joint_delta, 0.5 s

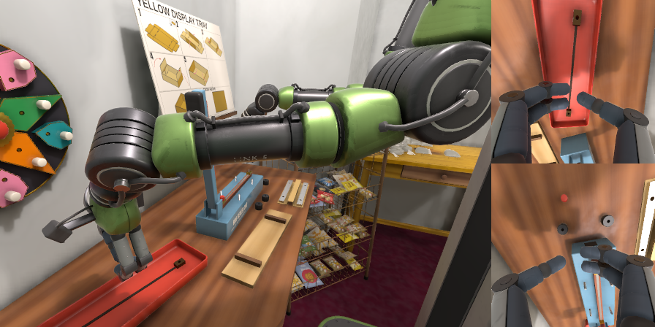R joints -11 7 83 -12 -51 -158, 572 -143 87, 1 3 -100, -99 11 -1, 19, tips 0 -19 130, 12 17 130, -12 18 131. L joints 25 15 70 36 -57 121, 589 389 78, 7 -2 -100, 93 -35 7, 9, tips 0 14 129, 12 -13 131, -12 -13 131. Torso joints 826. Base. Camera 296 620 382, 31 -88 -35, -94 -34 2

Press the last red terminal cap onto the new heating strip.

R588527368459588540501t500500500i500500500m500500500 L500500500500500500501t500501500i500500499m500501499
